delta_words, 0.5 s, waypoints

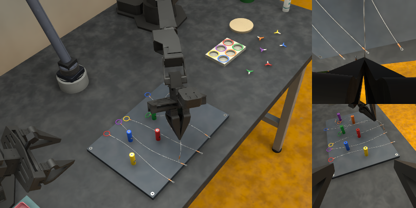R -247 626 465, 65 58 49, 57 6 -82, 66. L 11 754 598, 4 84 -54, 94 16 31, 0. Camera 819, -5 72 69, 100 7 0

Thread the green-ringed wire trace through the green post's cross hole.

R right 0 tipaway 0 L right 14 up 2 near 5 tipnear 1 ccw 1
